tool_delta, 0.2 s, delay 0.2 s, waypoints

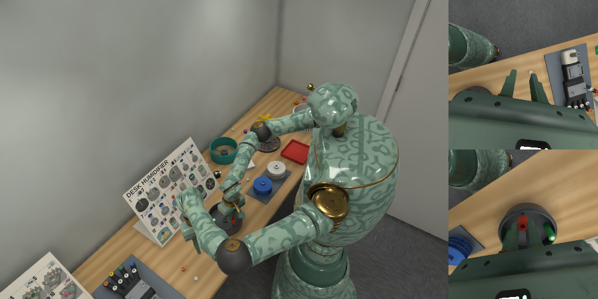R -33 1158 775, -1 100 1, -78 -1 -63, 19. L -135 1037 571, 14 94 -31, -91 -1 -42, 28. Base. Camera 1251, -4 69 72, 100 6 0

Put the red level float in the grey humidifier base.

R503500504500500500482 L500500500500500500500 B500500500
